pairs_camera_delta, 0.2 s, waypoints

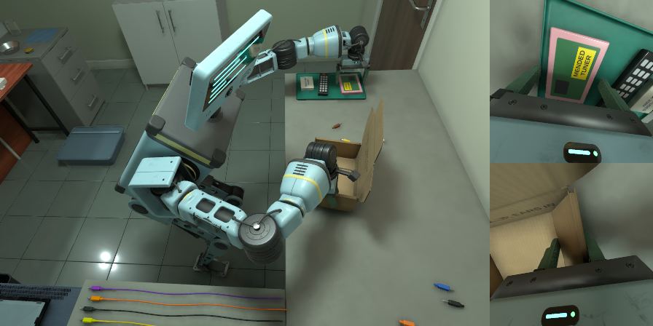R 295 112 1028, 37 66 66, -28 75 -60, 45. L 488 -384 1439, 9 64 76, -99 2 10, 110. Base. Camera 927, -9 -64 -76

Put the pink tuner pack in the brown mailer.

R: position x=-17 y=-25 z=-21 grip=-1 | L: position x=-4 y=+7 z=+8 rotation rx=-0.1 ry=+0.0 rz=+0.0 | base forward=+0 left=+0 turn_left=+0.0
